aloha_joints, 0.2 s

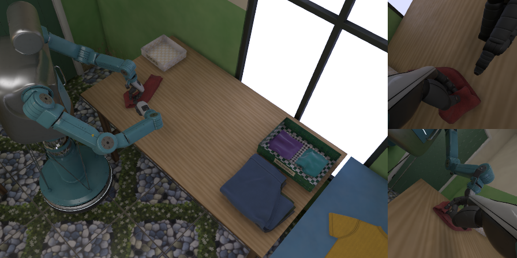R joints 50 30 -53 64 115 -70 -90, 482 -103 59, -5 43 -90, -10 89 44, 0, tips 33 78 94, 29 110 122, 6 40 64. L joints 49 5 -52 77 30 -95 47, 465 30 33, -50 2 -87, -87 3 50, 3, tips 17 -40 123, 21 -57 125, 4 -58 125. Torso joints 321. Base. Camera 304 -1265 1538, 22 53 -82, 94 -35 3
[0.848, 0.087, -0.908, 1.336, 0.519, -1.665, 0.812, 0.03, 0.017, -0.040, 0.123, 0.021, -0.057, 0.125, 0.004, -0.058, 0.125, 0.865, 0.523, -0.922, 1.124, 2.013, -1.216, -1.577, 0.00, 0.033, 0.078, 0.094, 0.029, 0.110, 0.122, 0.006, 0.040, 0.064, 0.321, 0.000, 0.000, 0.000]

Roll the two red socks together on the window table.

[0.839, 0.095, -0.913, 1.359, 0.505, -1.656, 0.821, 0.00, 0.018, -0.056, 0.116, 0.020, -0.046, 0.120, 0.004, -0.053, 0.122, 0.865, 0.523, -0.922, 1.124, 2.013, -1.216, -1.577, 0.00, 0.033, 0.078, 0.094, 0.029, 0.110, 0.122, 0.006, 0.040, 0.063, 0.321, 0.000, 0.000, 0.000]
